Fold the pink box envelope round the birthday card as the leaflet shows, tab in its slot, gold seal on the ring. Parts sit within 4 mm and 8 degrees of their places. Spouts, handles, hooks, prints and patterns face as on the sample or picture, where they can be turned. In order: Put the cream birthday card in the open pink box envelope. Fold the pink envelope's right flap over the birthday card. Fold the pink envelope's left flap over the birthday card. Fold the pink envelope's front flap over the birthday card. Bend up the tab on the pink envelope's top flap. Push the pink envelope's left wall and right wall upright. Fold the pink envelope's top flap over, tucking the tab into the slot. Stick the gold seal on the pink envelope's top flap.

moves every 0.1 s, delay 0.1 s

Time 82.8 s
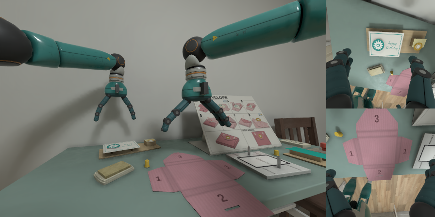C500 R526515336502600501596498528126t500399626i512602629m488602629e584456291 L450507374500600500588500547126t500572646i512429647m488429647e416465310 E509500

R500508500 L499508498t500489500i500511500m500511500
R500509500 L499509498t500492500i500511500m500511500
R500510500 L498510498t500493500i500511500m500511500
R500510500 L498510498t500494500i500511500m500511500
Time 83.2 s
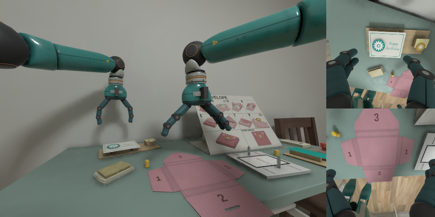C500 R526519336502600501596498528126t500399626i512602629m488602629e584458291 L450511373500600500589500547099t500560646i512444647m488444647e414467309 E509500

R500510500 L498510498500499500500t500494500i500511500m500511500
R500510500 L499510498t500494499i500511496m500511496
R500510500 L499510499t500493499i500511492m500511492
R500510500 L499510499t500492500i500513486m500513486
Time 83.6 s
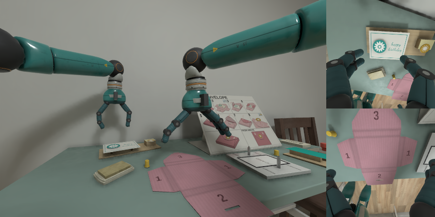C500 R526523336502600501596498528126t500399626i512602629m488602629e584460291 L449516372500600500588500547076t500552645i512458643m488458643e412469308 E509500

R500510500 L499510499t500491497i500505493m500505493
R500510500 L499511499t500491493i500504493m500504493
R500510500 L500511499t500491490i500502496m500502496
R500510500 L500510499t500492491
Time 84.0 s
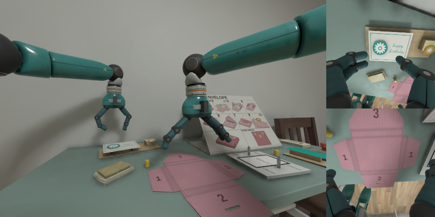C500 R526528336502600501596498528126t500399626i512602629m488602629e585463292 L449520372500600500588500547056t500540639i512467633m488467633e411471308 E509500

R500510499 L500510500t500496495
R499511499 L500510500t500497496
R500510500 L500510500t500498498
R500510501 L500510500t500498501i500503499m500503499
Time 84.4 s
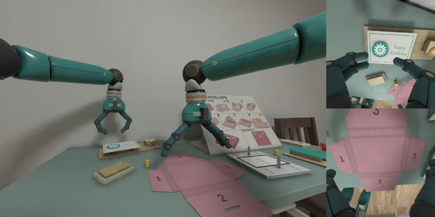C500 R526532336502600501596498528126t500399626i512602629m488602629e584465292 L449525372500600500588500547050t500535632i512468631m488468631e410473308 E509500

R500510501 L500510500t500499499i500499500m500499500
R500510500499500500500 L500510500t500500498i500499500m500499500
R500508500 L500508500
R500505500 L500506500
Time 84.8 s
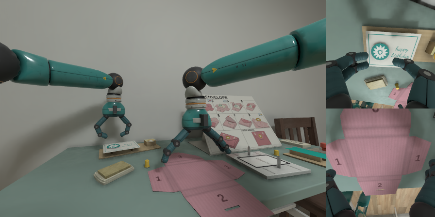C500 R526536336502600500596498528126t500399626i512602629m488602629e584468292 L449529372500600500588500547049t500534631i512468631m488467631e410475308 E509500

R500502500
R500501500
hold
L500500500
hold
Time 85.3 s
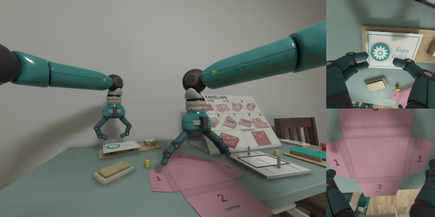C500 R526537336502600500596498528126t500399626i512602629m488602629e584468292 L449530372500600500588500547050t500534631i512467631m488467631e410475308 E509500

hold
R497506499501501500500 L500504499
R495513499 L499509499
R496518499500501500500 L499513499
R498518500 L500514500
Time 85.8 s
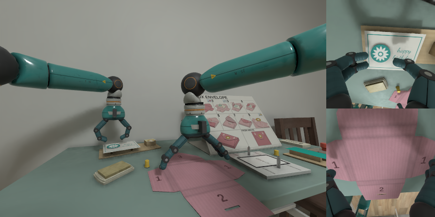C500 R524542336502600501596498527126t500399626i512602629m488602629e583470293 L449533372500600500588500547050t500534631i512467631m488467631e410477308 E509500

R500516500 L500513500
R501512500 L500511500
R500510500 L500509499
R500509500 L500506500
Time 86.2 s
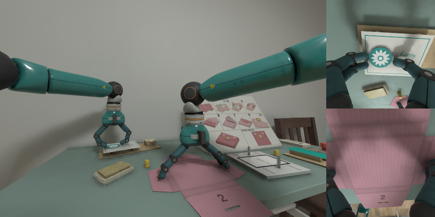C500 R524547336501600501596499526126t500398625i512602629m488602629e583473293 L449538371500600500588500547050t500534631i512467631m488467631e410479308 E509500

L500503501
hold
hold
R498507497500501498500 Lt500495499i500505499m500505499
R494507493500502498500t500499500
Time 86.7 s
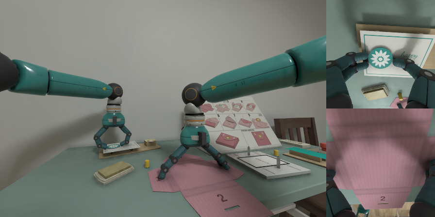C500 R524547336500600501597500526126t500398626i512602628m488602628e583474293 L449539372500600500588500547048t500533630i512468631m488468631e410480308 E509500

R490507488500503498500 L499501500
R486507485500504498500 Lt500503501i500501500m500505500
R486507484500504498500 Lt500496499i500502500m500501500
R486507484500503498500 Lt500493498i500503499m500502499
